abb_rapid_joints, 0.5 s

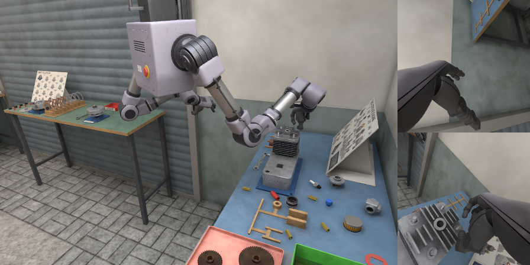R joints 22 12 99 45 -95 -44, 539 -240 199, 1 5 -100, 55 83 5, 17, tips 15 23 109, 23 67 109, 5 43 74, -11 40 66, -27 37 59. L joints -30 12 139 158 61 165, 344 282 169, 24 63 -74, -96 26 -8, 96, tips 15 12 123, 26 -105 124, 5 -106 125, -16 -106 122, -40 -102 103. Torso joints 541. Base. Camera -395 -986 707, 44 80 -42, 86 -50 -6
T_ROB_R: MoveAbsJ [21.8,12.4,99.5,45.4,-94.8,-43.7], vmax, fine, tool0;
T_ROB_R: g_MoveTo 17.1;
T_ROB_R: Set_thumb [14.9,23.0,108.8];
T_ROB_R: Set_index [22.7,66.9,109.3];
T_ROB_R: Set_middle [5.0,43.3,74.2];
T_ROB_R: Set_ring [-11.3,39.8,65.8];
T_ROB_R: Set_little [-27.0,37.3,59.3];
T_ROB_L: MoveAbsJ [-29.8,12.2,139.2,158.3,60.5,164.9], vmax, fine, tool0;
T_ROB_L: g_MoveTo 96.0;
T_ROB_L: Set_thumb [15.0,12.0,123.1];
T_ROB_L: Set_index [25.9,-105.4,124.4];
T_ROB_L: Set_middle [5.0,-106.2,125.3];
T_ROB_L: Set_ring [-16.1,-106.3,121.7];
T_ROB_L: Set_little [-39.7,-102.0,103.2];
Set_torso [541.3];
Set_base [0.0,0.0,0.0];

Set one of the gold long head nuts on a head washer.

T_ROB_R: MoveAbsJ [15.2,23.3,109.6,47.8,-90.4,-26.4], vmax, fine, tool0;
T_ROB_R: g_MoveTo 14.9;
T_ROB_R: Set_thumb [15.0,25.7,107.8];
T_ROB_R: Set_index [22.5,67.3,109.2];
T_ROB_R: Set_middle [5.0,43.5,73.7];
T_ROB_R: Set_ring [-11.4,39.7,65.8];
T_ROB_R: Set_little [-27.2,37.2,59.3];
T_ROB_L: MoveAbsJ [-29.8,12.1,139.2,158.3,60.5,164.9], vmax, fine, tool0;
Set_base [0.0,0.1,0.0];
